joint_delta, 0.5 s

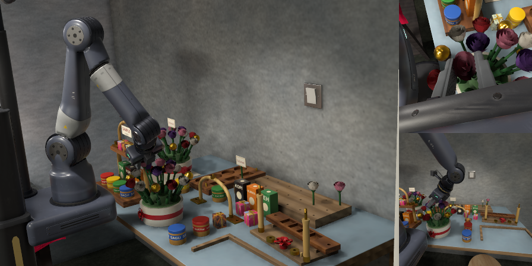R joints 54 21 123 41 71 11, 282 -72 1037, 27 68 -68, 96 -12 25, 27. Torso joints 575. Base. Camera -514 -1550 1557, 56 79 -25, 81 -59 -7

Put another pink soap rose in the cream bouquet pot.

R495525500509478484495 B500500500
